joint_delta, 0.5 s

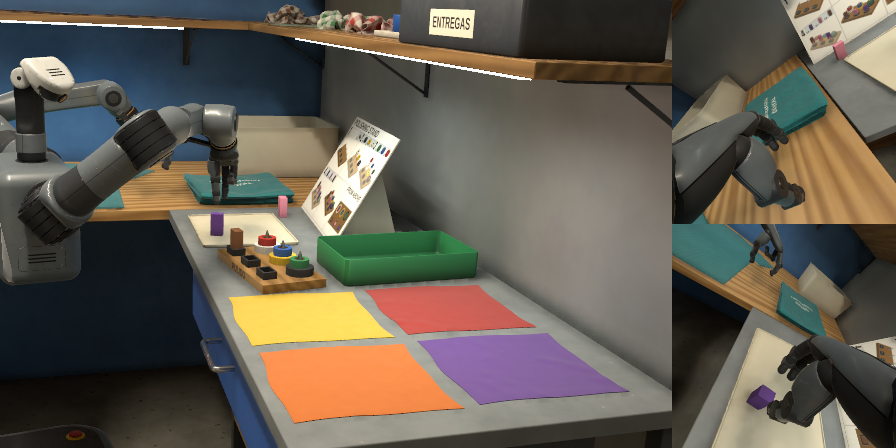R joints -51 142 81 115 130 -49 -2, 472 -34 105, 0 0 -100, 44 90 0, 42, tips 17 17 124, 26 75 125, 6 76 125, -13 40 67. L joints 82 135 -71 118 -68 61 -172, 421 398 103, 1 0 -100, -100 -5 -1, 65, tips 17 -6 124, 27 -87 124, 6 -88 124, -13 -40 67. Torso joints 376. Base. Camera -194 -1966 549, 44 86 -24, 89 -44 5

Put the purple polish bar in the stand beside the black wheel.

R489500497510487514503499t500500500i500500500m500500500r500500500 L500500500500500501500499t500500500i500500500m500500500r500500500 B500500500
